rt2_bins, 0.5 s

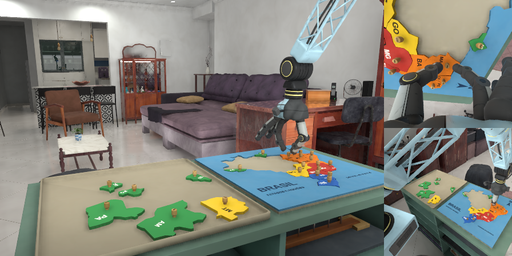R 652 -420 51, 5 0 -100, 99 -14 5, 22, tips 0 -24 176, 30 121 160, 0 21 178, -30 122 159. Base. Camera 102 550 326, 73 -66 -19, -67 -74 -1

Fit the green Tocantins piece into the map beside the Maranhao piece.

0 138 178 145 128 128 72 220 128 128 128 128 129 127 128 128 128 128 129 128 128 128 128
